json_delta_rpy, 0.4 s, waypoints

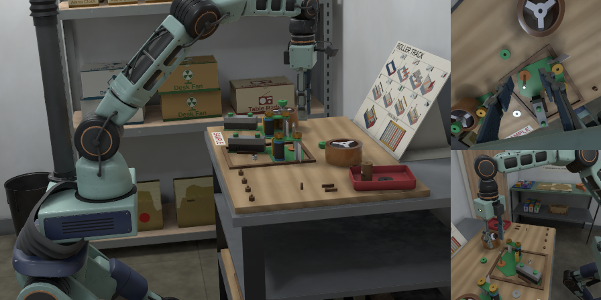R 571 194 142, 0 0 -100, -37 -93 0, 54. Base. Camera 160 -1558 614, 10 95 -31, 99 -12 -5

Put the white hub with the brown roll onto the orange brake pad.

{"arm": {"position": {"x": 71.5, "y": -66.6, "z": -16.6}, "rotation": {"roll": 0.1, "pitch": 0.2, "yaw": -29.0}, "grip": 0.50}, "base": {"forward": 0.0, "left": -0.1, "turn_left": 0.0}}
